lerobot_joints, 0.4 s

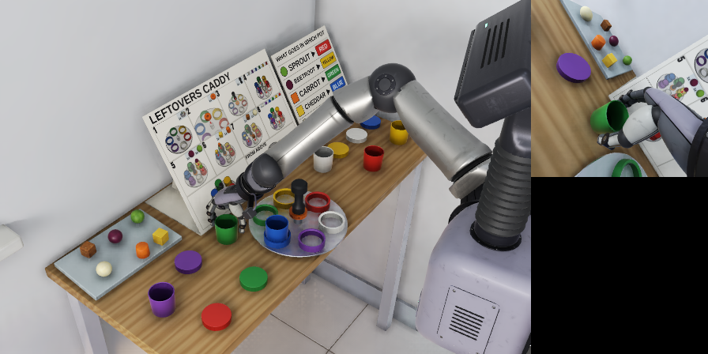R joints 120 21 28 90 -104 -23 77, 601 -105 42, -1 0 -100, 99 10 0, 57, tips 12 5 105, 20 74 105, 5 74 105, -8 34 56. Torso joints 744. Base. Camera -5 694 950, 42 -67 -61, -85 -53 0
{"j1.pos": 119.7, "j2.pos": 20.7, "j3.pos": 27.9, "j4.pos": 90.2, "j5.pos": -104.0, "j6.pos": -22.7, "j7.pos": 77.2, "grip.pos": 70, "thumb_x.pos": 12.5, "thumb_y.pos": 4.6, "thumb_z.pos": 104.6, "index_x.pos": 19.9, "index_y.pos": 73.7, "index_z.pos": 105.4, "middle_x.pos": 5.4, "middle_y.pos": 74.1, "middle_z.pos": 105.1, "ring_x.pos": -8.5, "ring_y.pos": 33.7, "ring_z.pos": 55.8, "t1.pos": 744.2, "forward.pos": 0.0, "left.pos": 0.0, "turn_left.pos": 0.0}

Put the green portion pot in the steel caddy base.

{"j1.pos": 119.6, "j2.pos": 20.7, "j3.pos": 27.9, "j4.pos": 90.1, "j5.pos": -104.2, "j6.pos": -22.7, "j7.pos": 77.4, "grip.pos": 36, "thumb_x.pos": 14.4, "thumb_y.pos": 34.2, "thumb_z.pos": 99.7, "index_x.pos": 19.1, "index_y.pos": 57.5, "index_z.pos": 103.6, "middle_x.pos": 5.4, "middle_y.pos": 58.4, "middle_z.pos": 102.4, "ring_x.pos": -8.5, "ring_y.pos": 33.8, "ring_z.pos": 53.8, "t1.pos": 744.2, "forward.pos": 0.0, "left.pos": 0.0, "turn_left.pos": 0.0}
